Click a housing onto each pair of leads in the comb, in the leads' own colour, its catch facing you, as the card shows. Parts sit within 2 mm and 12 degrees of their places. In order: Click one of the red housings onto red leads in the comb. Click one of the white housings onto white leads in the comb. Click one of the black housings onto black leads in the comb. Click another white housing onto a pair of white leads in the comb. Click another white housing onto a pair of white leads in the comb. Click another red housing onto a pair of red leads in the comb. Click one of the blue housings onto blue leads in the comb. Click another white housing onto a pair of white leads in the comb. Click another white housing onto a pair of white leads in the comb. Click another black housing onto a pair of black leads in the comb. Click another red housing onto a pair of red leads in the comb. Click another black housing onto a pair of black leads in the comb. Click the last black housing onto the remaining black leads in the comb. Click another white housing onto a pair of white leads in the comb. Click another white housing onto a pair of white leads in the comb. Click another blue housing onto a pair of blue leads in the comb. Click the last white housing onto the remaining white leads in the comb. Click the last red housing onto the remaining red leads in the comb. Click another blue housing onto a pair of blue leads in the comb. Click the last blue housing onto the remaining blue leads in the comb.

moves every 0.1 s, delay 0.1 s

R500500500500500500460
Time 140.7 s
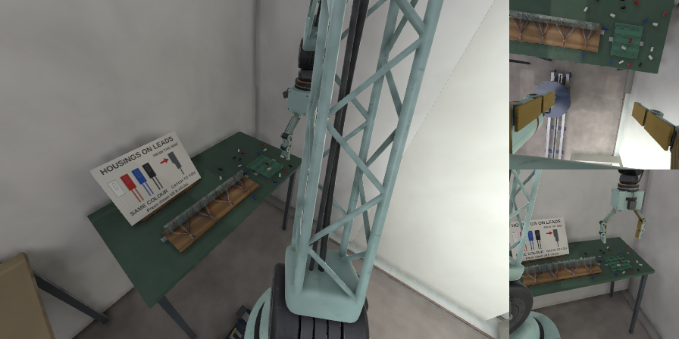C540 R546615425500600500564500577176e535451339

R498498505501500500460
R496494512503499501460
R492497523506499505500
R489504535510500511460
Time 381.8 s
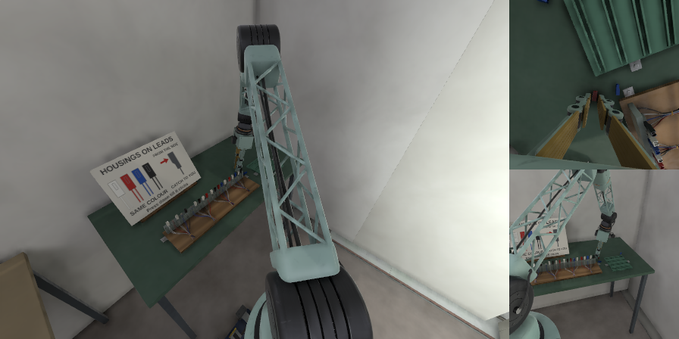C540 R475697492484598494534500406019e502526419

R498500500508500478500
R497498500508500478500
R498497500508500477500
R498497500509500475500
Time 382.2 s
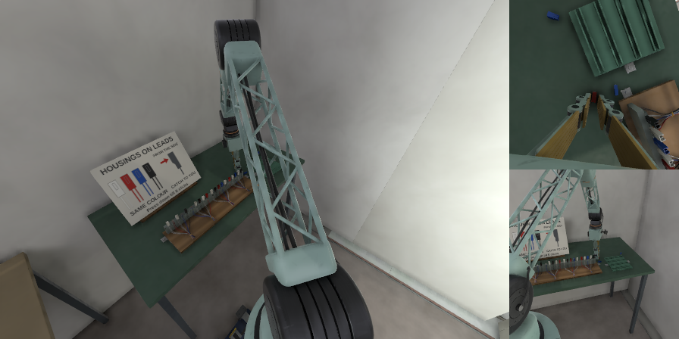C540 R475697492510599504534500406019e487524414

R498498499509500474500
R497499500510500473500
R497500500510500472500
R497501500510499472500
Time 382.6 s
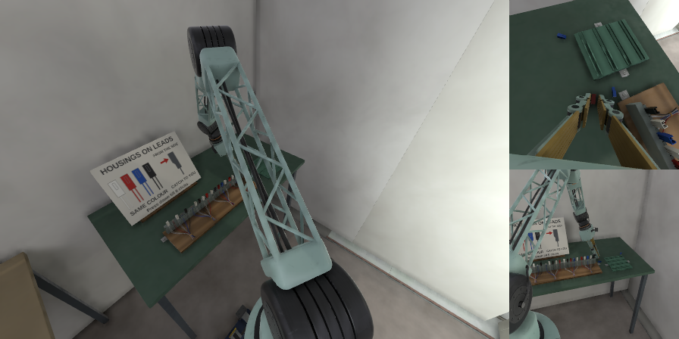C540 R474696491540591514534500406019e469528411

R497501500510499473500
R497501500509500478500
R498501500507500483500
hold
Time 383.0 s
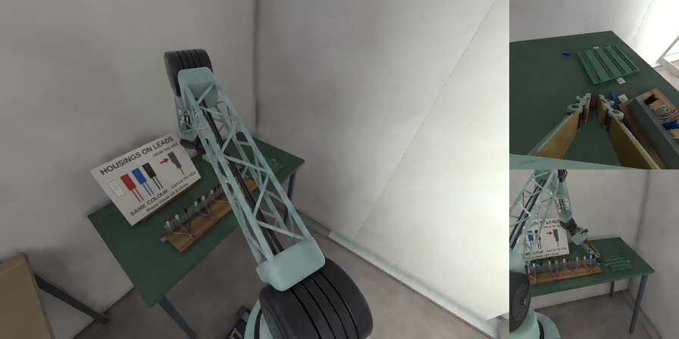C540 R473697491566571524534500406019e452542409

hold
hold
hold
R500500500500500499481
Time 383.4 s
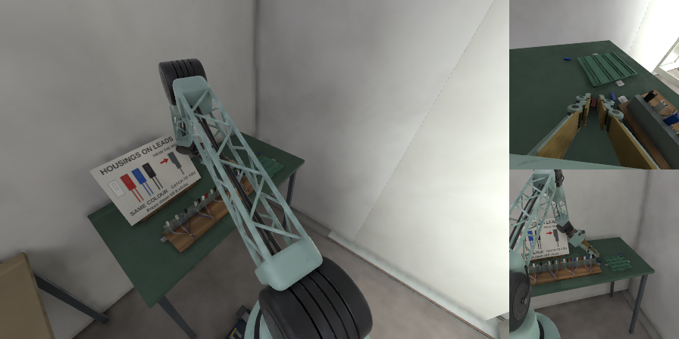C540 R473697491571565526534500406019e448547409

hold
hold
hold
hold
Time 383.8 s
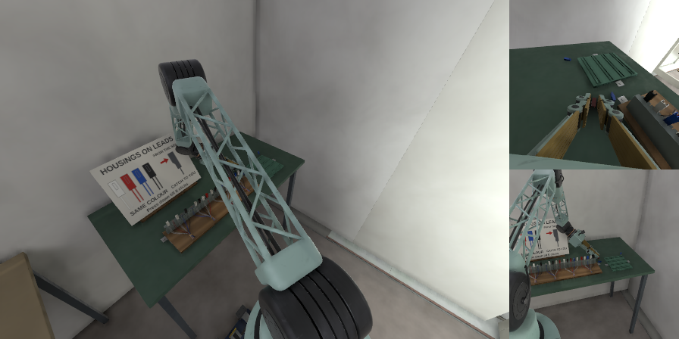C540 R473697491572564526534500406019e448547409

hold
hold
hold
hold
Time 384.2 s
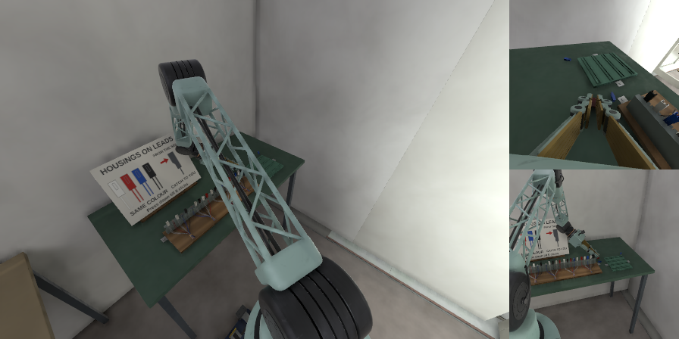C540 R473697491572564526534500406010e448547409

R500498500
R500496499
R498489497499499500500
R496481494498498500500
R491475485493495501500
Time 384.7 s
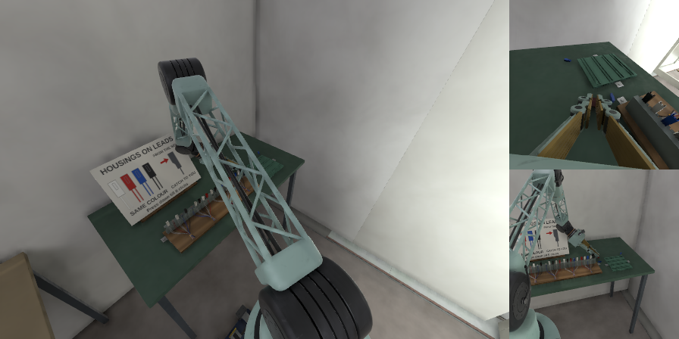C540 R473695491572564527535500406010e448545408

R486473476487490502500
R480474467481485503500
R476476462478483504500
R475480460476482505500
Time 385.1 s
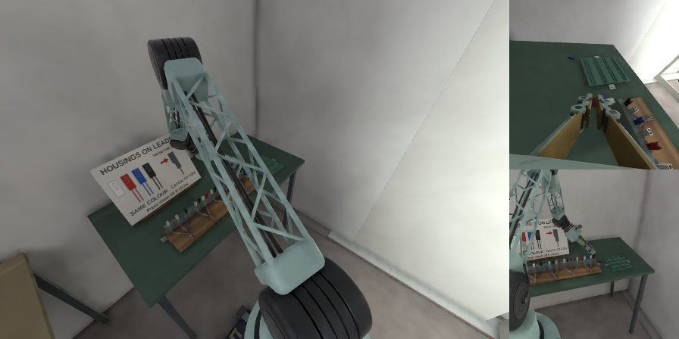C540 R467684482567569527548488413010e448530401

R474483459475482505500
R473486458475482505500
R472488458475482504500
R472489457475482504500
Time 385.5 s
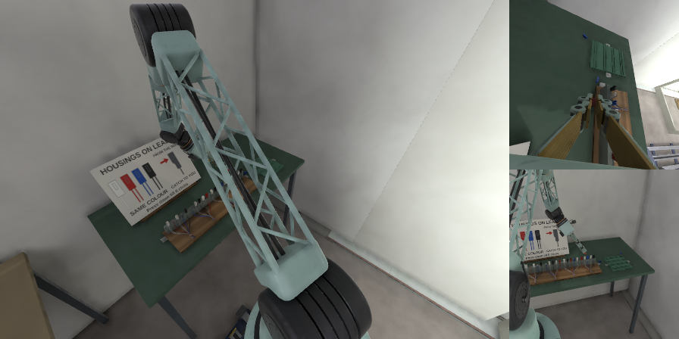C540 R457677466556580521571467438010e449514390

R471490457474482504500
R470491456474482505500
R471493456475482505500
R471495455475482505500
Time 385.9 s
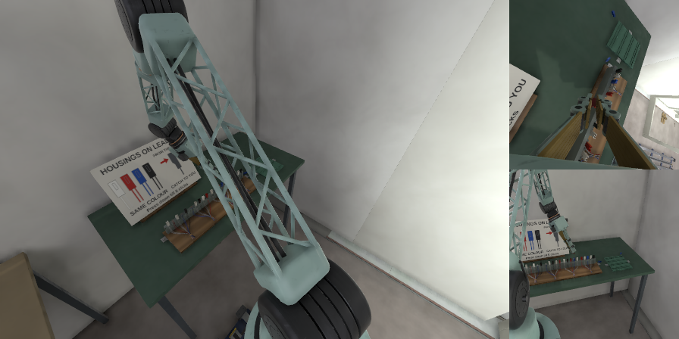C540 R445673448548587508585455473010e448506383

R470496454475481504500
R469497454474481504500
R470497454474482504500
R469498453474482504500
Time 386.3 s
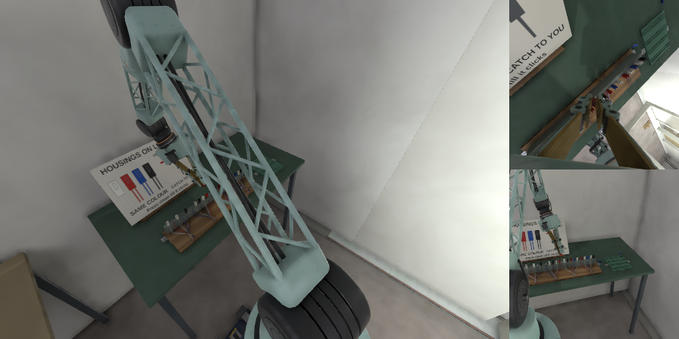C540 R433670430544589493589457512010e444504378

R469499452475482504500
R468500451475481504500
R469501451475481505500
R470502454476483504500
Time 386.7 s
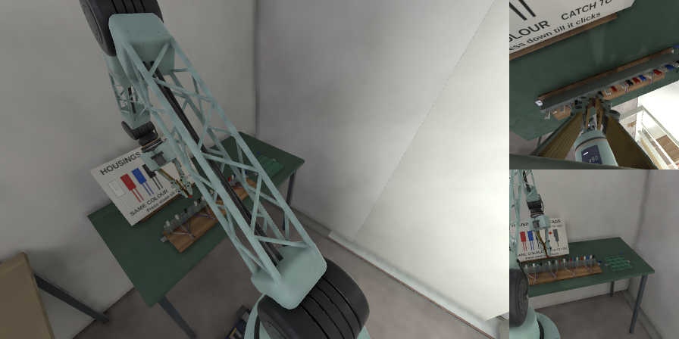C540 R421669410545586476583471548010e436507374

R474504458478485503500
R478505465482488503500
R483507472485490503500
R488507480490494502500
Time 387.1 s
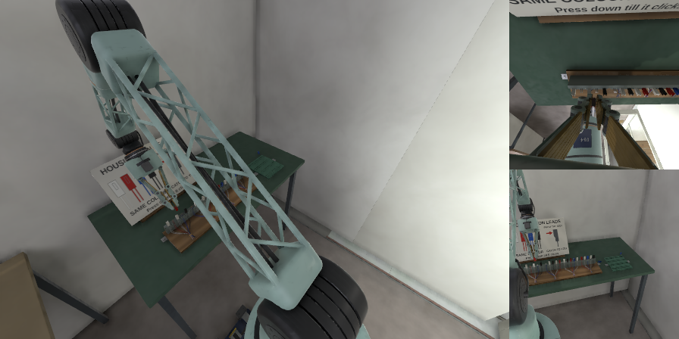C540 R411670393548580464569491572010e426514371

R492508487493497501500
R496505493
R498503498
hold
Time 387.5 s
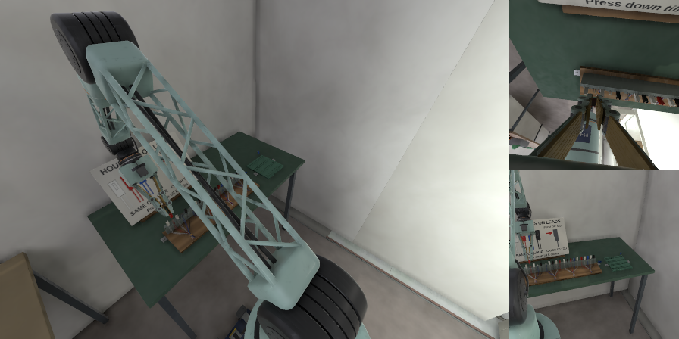C540 R407673387550576459564499577010e422519370

hold
R500501500
R500504500500500501500
R500507500499501502500
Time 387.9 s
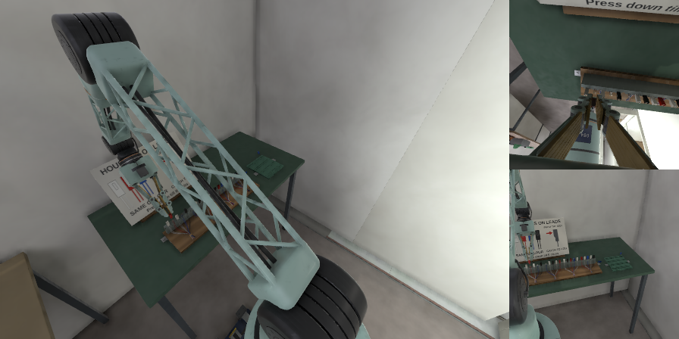C540 R407673387549577459565500576010e422519371

R500508501
R500508501
R500507500
R500506500
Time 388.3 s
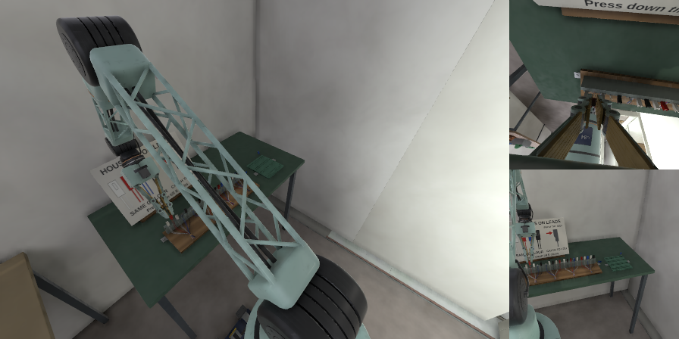C540 R407676387548577457565502576010e422520372

hold
hold
hold
R500505500
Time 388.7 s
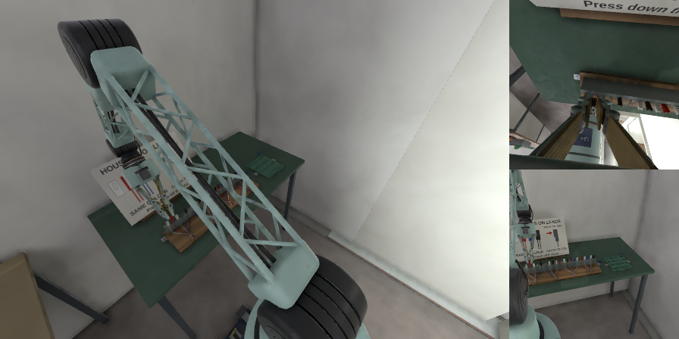C540 R407678387548577457565502576010e422521373

R500510500
R500514500
R500513500
R500511500
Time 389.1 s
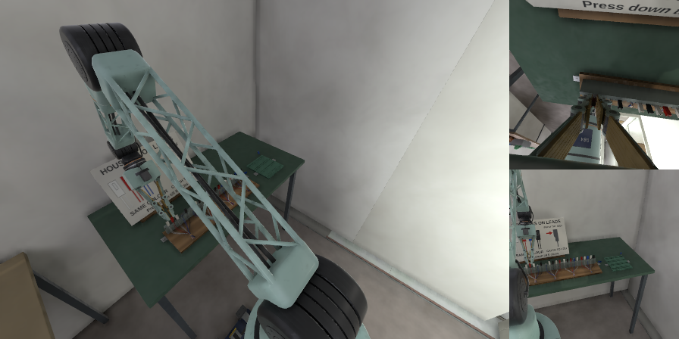C540 R407680387548576457565502576010e421524374

hold
hold
R500502499
R500499499
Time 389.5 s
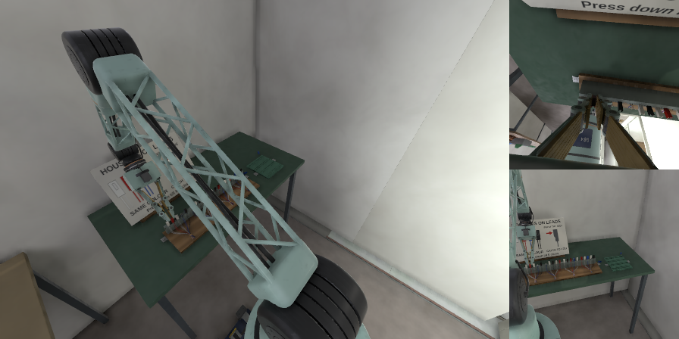C540 R406681388549576457565502576010e420525374

R500498499
R500498500
hold
hold
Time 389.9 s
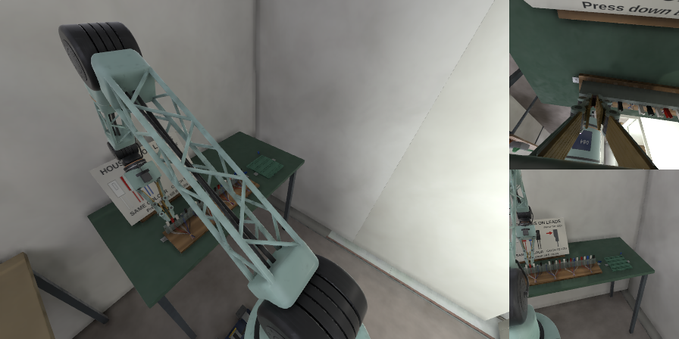C540 R407681387547578458565501576010e421523373

R500498500500500499510
R500498500500500500505
hold
hold
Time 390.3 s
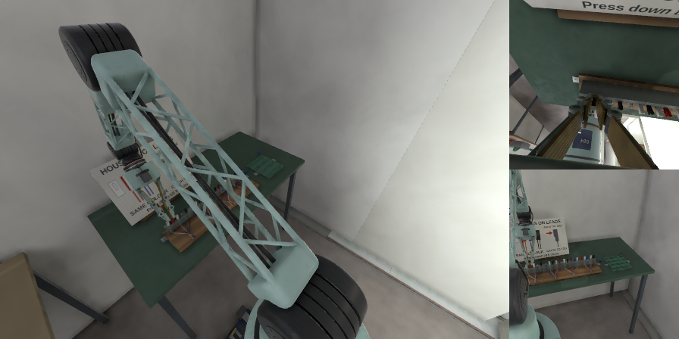C540 R407681387547577458565501576019e421523373

hold
hold
R500498500
R500495500
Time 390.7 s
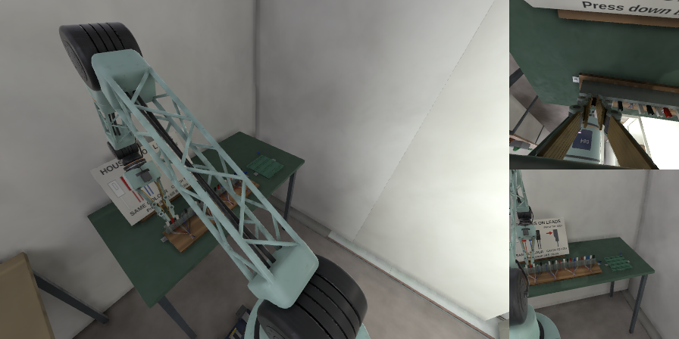C540 R407681387547577458565502576014e421523373

R500492500
R500489500
R504487506
R510486516
